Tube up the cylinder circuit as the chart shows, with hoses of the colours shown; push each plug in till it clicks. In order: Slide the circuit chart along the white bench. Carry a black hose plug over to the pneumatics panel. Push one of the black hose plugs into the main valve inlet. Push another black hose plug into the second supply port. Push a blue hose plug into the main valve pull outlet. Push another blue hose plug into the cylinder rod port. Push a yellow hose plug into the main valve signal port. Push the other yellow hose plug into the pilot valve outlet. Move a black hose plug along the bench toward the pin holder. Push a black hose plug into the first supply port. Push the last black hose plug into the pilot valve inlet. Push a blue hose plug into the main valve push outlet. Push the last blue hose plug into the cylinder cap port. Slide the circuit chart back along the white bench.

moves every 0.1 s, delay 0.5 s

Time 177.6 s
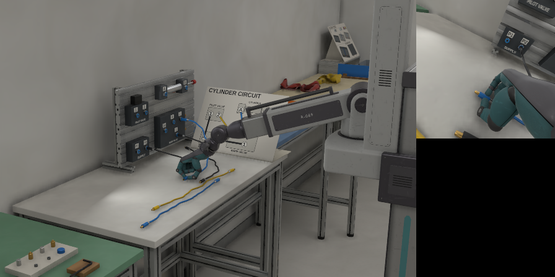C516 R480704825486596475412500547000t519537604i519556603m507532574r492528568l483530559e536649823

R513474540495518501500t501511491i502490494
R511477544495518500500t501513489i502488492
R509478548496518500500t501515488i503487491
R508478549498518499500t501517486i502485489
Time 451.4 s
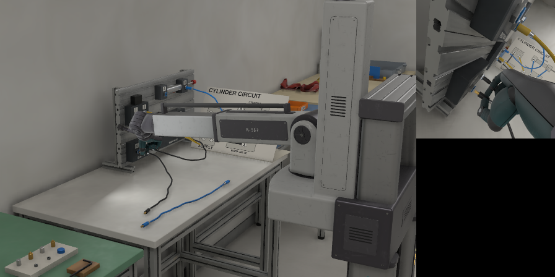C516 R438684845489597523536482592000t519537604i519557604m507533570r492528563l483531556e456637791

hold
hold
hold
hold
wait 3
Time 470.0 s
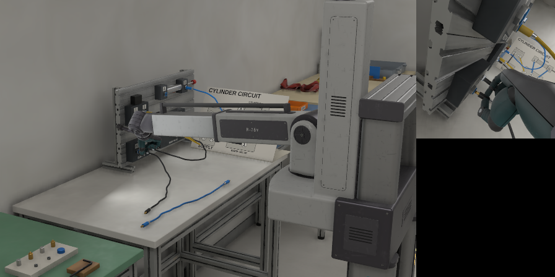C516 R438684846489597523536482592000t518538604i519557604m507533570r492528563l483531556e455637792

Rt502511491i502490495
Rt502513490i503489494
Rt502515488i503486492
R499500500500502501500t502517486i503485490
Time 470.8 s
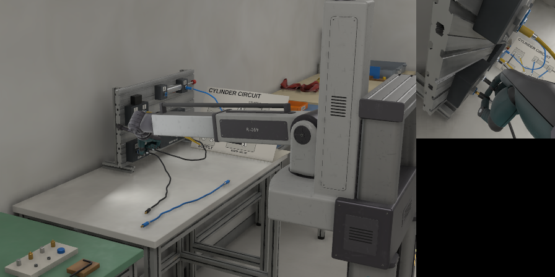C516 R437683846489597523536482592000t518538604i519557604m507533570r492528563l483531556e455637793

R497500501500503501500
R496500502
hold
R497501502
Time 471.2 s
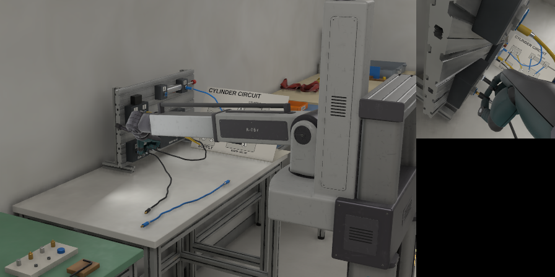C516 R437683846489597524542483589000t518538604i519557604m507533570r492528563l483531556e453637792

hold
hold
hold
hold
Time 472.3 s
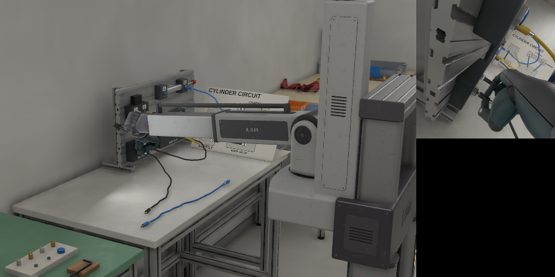C516 R436684846489596525546483587000t517538604i519557604m507533570r492528563l483531556e451637792

R493501504
R493501504t504519484i505481483
hold
hold
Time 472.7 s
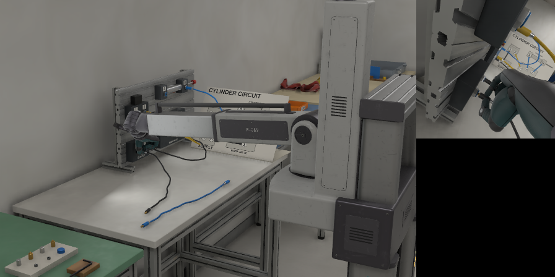C516 R435683846489596525546483587000t516538604i519557604m507533570r492528563l483531556e451637793

hold
hold
hold
R499500501
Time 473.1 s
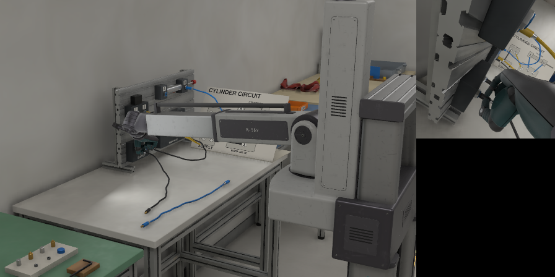C516 R434683847489596525546483587000t516538604i519557604m507533570r492528563l483531556e450637794

R501500499
R502500499
R502500499
hold
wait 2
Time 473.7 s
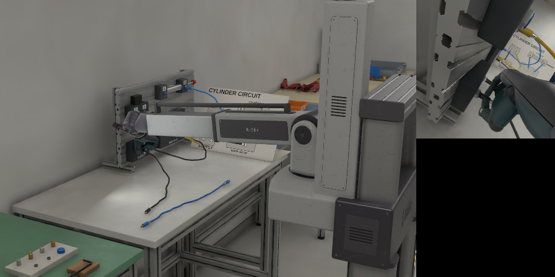C516 R435683847488596525546483587000t517538604i519556604m507533570r492528563l483531556e450637793

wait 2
Rt500511493i502490493
Rt500501500i500501500r500499500l500499500
Rt500499500r500500501l500500501
Rr500500499l500501500
Rt500499499i499500500r500501499l500501500
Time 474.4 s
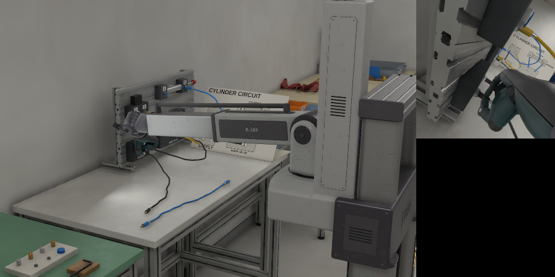C516 R435684846489596524545483587000t518538604i519556603m507533570r492528563l483531556e450637793

Rt500498500i500501500r500500499
Rt500494500i499505501m500500501r500500501l501500501
Rt499492500i498510502m500502505r500501505l501499506
Rt499492499i498511501m500501510r500501506l501499508
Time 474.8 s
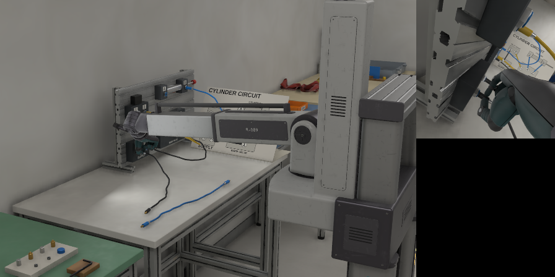C516 R435683846489596524546483587000t519537605i520558604m507533570r492528564l482530556e451637793

Ri499506501m500502512r499503507l500500506
Rm500501507r499502508l500500506
Rm499502505r499501507l500502507
Rm499501503
Rm500501503r500500502l500502504
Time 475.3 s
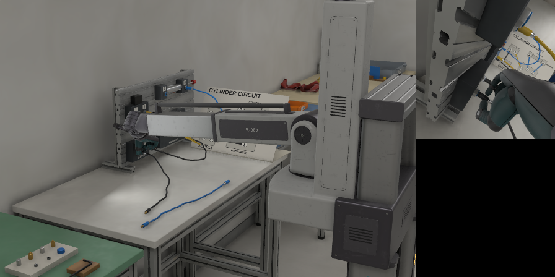C516 R435683846489596525546483587001t518532604i518563605m507533571r492529565l483531557e451637793

Rm500501503
Rm500501503l500500502
hold
R502493497
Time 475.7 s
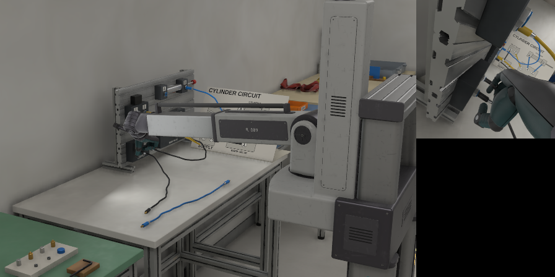C516 R435683846489596525546483587010t518527604i517569606m507535582r491531575l482531566e451637793

R506480491500499500500
R507477483500495500500
R504484475499488501500
R501495470499484501500
R499505469499482501500
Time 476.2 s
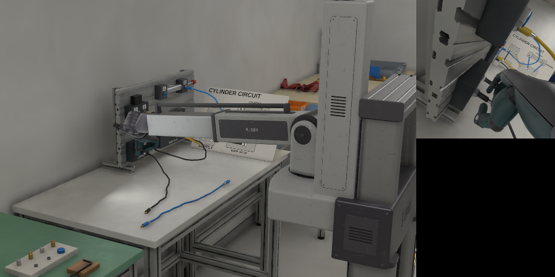C516 R435683846489596525546483587011t518527603i517569606m506536586r491531578l482532570e451637793

R498510470498481501500
R498511471498482501500
R498510473498483501500
R499508475498484501500
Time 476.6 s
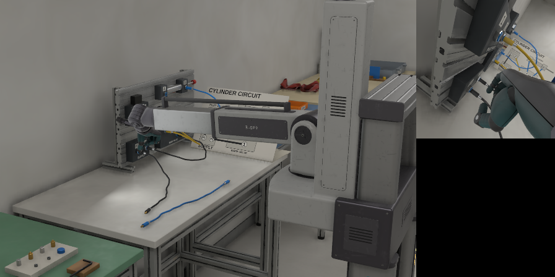C516 R437675837485596522535484592011t518527603i517569606m506536587r491531578l482532570e457630786

R499507478498486501500
R499507481498488500500
R499505487499491500500
R499502495
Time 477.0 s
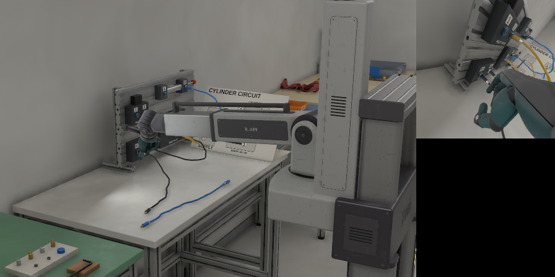C516 R436679823479597516508486599011t518527603i517569606m506536587r491531578l482532570e467632775

hold
hold
R500500500
B496500500
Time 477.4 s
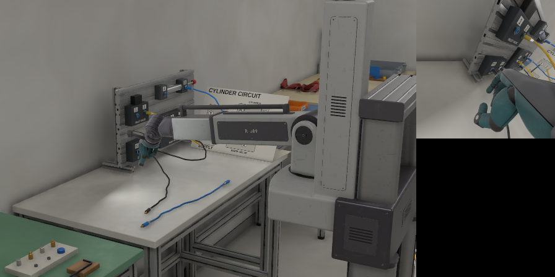C516 R436682814476597509488488599011t518527603i517569606m506536587r491531578l482532570e474634769

B483500500
B468500500
B458500500
B454500500
B457500500
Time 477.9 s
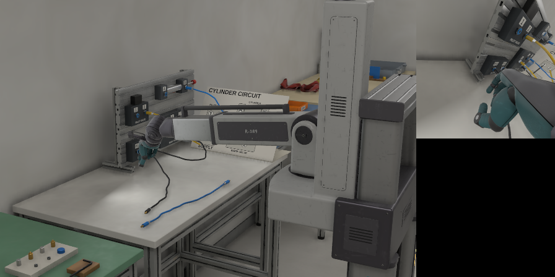C516 R436683813476597508486488598011t518527603i517569606m506536587r491531578l482532570e475634768

B466500500
B482500500
hold
hold
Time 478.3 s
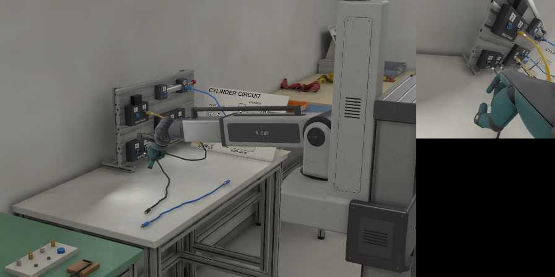C516 R447683807476597508487488598011t518527603i517569606m506536587r491531578l482532570e486634762

hold
hold
R500501492499495500500
R498503483499489500500
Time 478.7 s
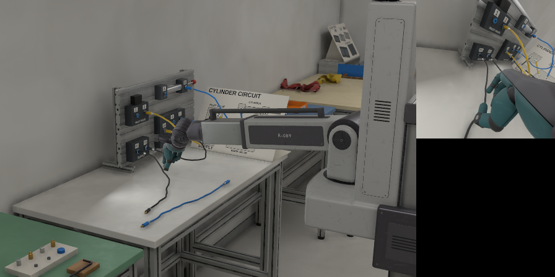C516 R460682800475597508487488598011t518527603i517569606m506536587r491531578l482532570e499635756

R498503477499486500500
R498504473498484500500
R498504471498482500500
R498504470497481500500
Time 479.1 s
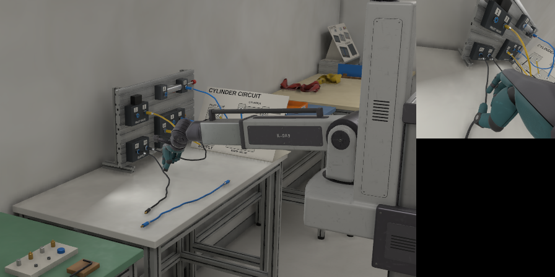C516 R460683801476597508487488598011t518527603i517569606m506536587r491531578l482532570e499634755

R498504470497481499500
R498504470498481499500
R498504470497481499500
R498504470497481499500
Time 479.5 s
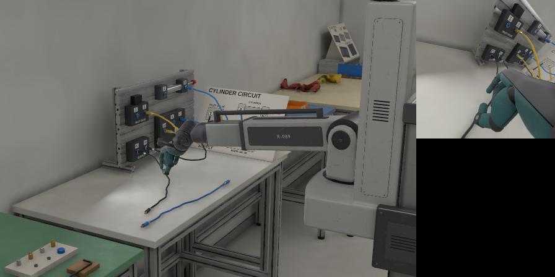C516 R459684791475597502467490594011t518527603i517569606m506536587r491531578l482532570e504635751

R497504470497482499500
R497505470497482499500
R497506471498482499500
R498507473498483499500
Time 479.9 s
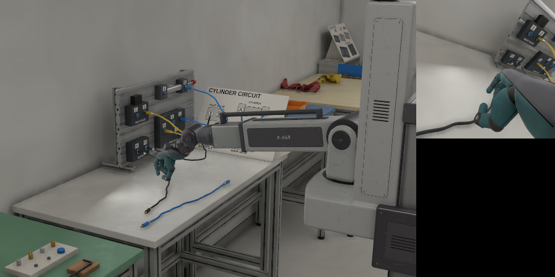C516 R458686777477597492442493581011t518527603i517569606m506536587r491531578l482532570e508635746

R498509476498485499500
R498510478498486499500
R498509481498488499500
R498509484499490499500
